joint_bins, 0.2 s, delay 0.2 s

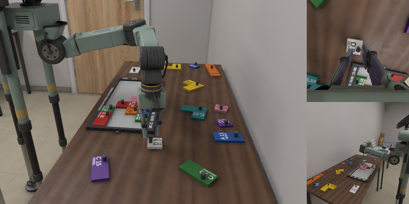R joints -8 102 92 88 77 89 -4, 681 -332 54, 0 0 -100, -97 -26 1, 28. Torso joints 547. Base. Camera 764 -1048 517, -9 89 -44, 99 11 1

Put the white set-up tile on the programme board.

128 126 130 129 130 126 127 59 128 128 128 128
